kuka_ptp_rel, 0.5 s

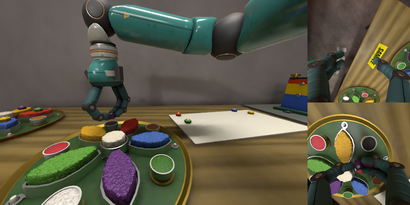R joints 105 34 -65 95 -96 98 -58, 473 17 65, 0 0 -100, 77 -64 0, 15, tips 0 -19 129, 12 13 130, -12 14 130. L joints 104 131 -76 130 -70 85 33, 304 442 153, 0 1 -100, 99 17 0, 70, tips 0 44 145, 12 -43 146, -12 -43 147. Torso joints 394. Base. Camera 187 -25 171, 94 -26 -23, -26 -96 0

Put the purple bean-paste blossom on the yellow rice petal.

R: PTP_REL {A1 1.31, A2 -7.09, A3 -1.66, A4 -5.74, A5 -1.61, A6 -1.33, A7 2.61}
R: GRIP(12.0)
L: GRIP(69.8)
